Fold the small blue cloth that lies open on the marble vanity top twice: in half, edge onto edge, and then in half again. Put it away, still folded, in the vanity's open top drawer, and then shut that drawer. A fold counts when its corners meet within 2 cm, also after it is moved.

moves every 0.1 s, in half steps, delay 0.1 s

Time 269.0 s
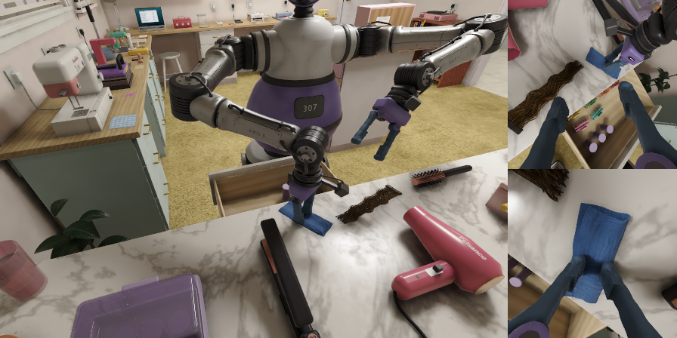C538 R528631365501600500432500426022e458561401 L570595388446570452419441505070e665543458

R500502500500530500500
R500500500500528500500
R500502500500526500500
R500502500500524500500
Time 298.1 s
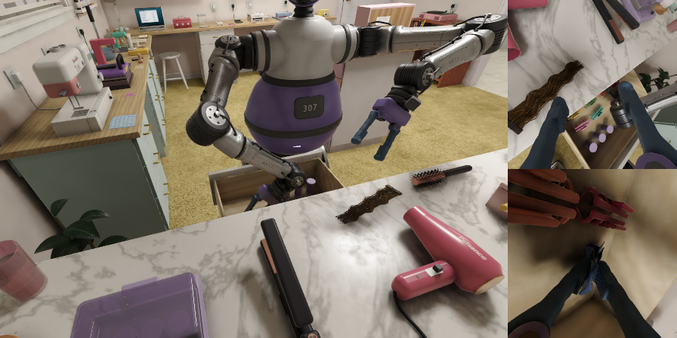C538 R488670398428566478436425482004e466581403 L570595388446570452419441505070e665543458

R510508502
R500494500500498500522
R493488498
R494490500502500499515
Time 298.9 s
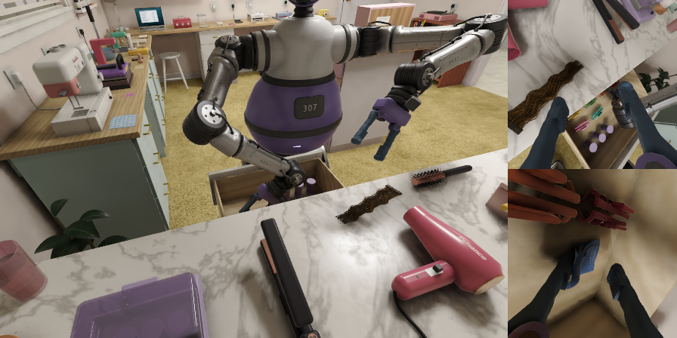C538 R489668398433572479431430480046e464580403 L570595388446570452419441505070e665543458

R510498502508500478500
R510496502508500478506
R510490502507500481500
R510482502506502482506
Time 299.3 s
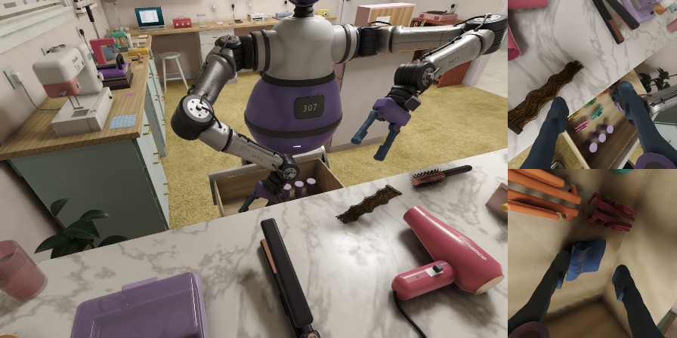C538 R491667398446582483421443476060e456576404 L570595388446570452419441505070e665543458

R507474502504502483500
R501470502504500483509
R497468500506500479500
R494466500508500475507
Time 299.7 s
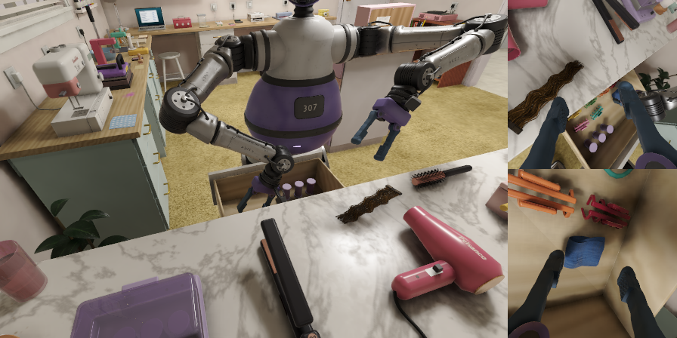C538 R492662399457589487414455475075e448572405 L570595388446570452419441505070e665543458

R494470500508500472500
R494478500506500474503e438474529
R494484500506500479500e457480523
R494490500507500486500
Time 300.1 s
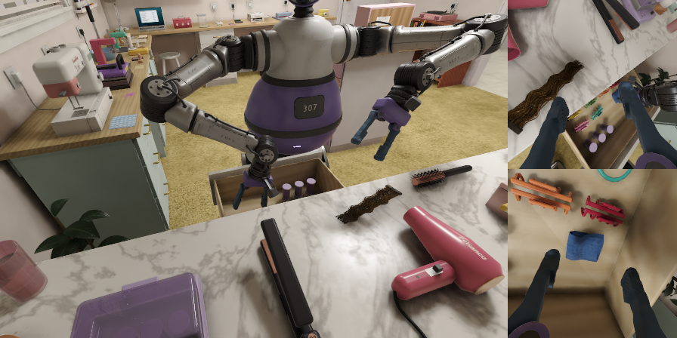C538 R490655399477597492407476473085e432565412 L570595388446570452419441505070e665543458

R497494500502500493500
hold
R500500500500500500500
hold
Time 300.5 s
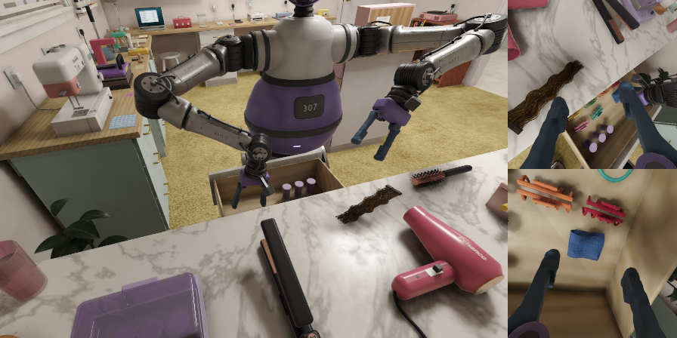C538 R490655399480598493406479472085e430565413 L570595388446570452419441505070e665543458

hold
R500494500 L500492500
R500482500e500480500 L500480500e500478500
R500466500e502464499 L500466500e500462500
R500456500e500456500 L500456500e500456500
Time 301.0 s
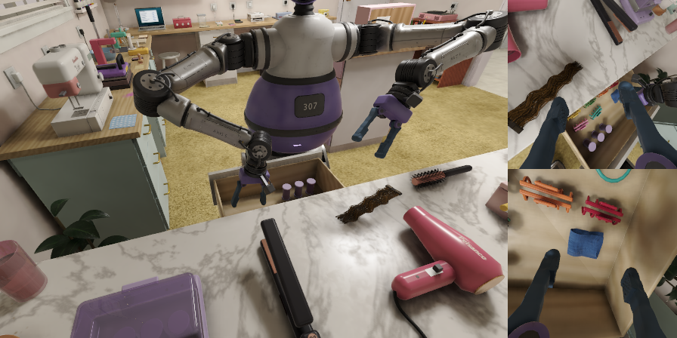C538 R490651398480598493406479472085e430563414 L570592388446570452419441505070e665541458

R500450500e498454501 L500450500e501454502
R500448500e498452501 L500448500e501452502
R500454500e500454500 L501454502e501454502
R500456500e500456500 L500456500e500456500
